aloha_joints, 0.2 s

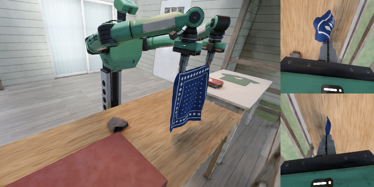R joints 105 15 -87 51 -83 104 -52, 750 -129 1226, -1 1 -100, -100 0 1, 2. L joints 103 14 -83 50 -87 106 128, 753 126 1224, -1 0 -100, 100 0 -1, 2. Torso joints 683. Base. Camera 1084 -690 1391, -66 61 -44, 65 75 7
[1.797, 0.238, -1.441, 0.869, -1.521, 1.855, 2.226, 0.02, 1.829, 0.258, -1.511, 0.891, -1.446, 1.822, -0.909, 0.02, 0.683, 0.000, 0.000, 0.000]

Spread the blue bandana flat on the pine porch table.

[1.797, 0.238, -1.441, 0.869, -1.521, 1.855, 2.226, 0.01, 1.829, 0.258, -1.511, 0.891, -1.447, 1.822, -0.909, 0.05, 0.683, 0.000, 0.000, 0.000]
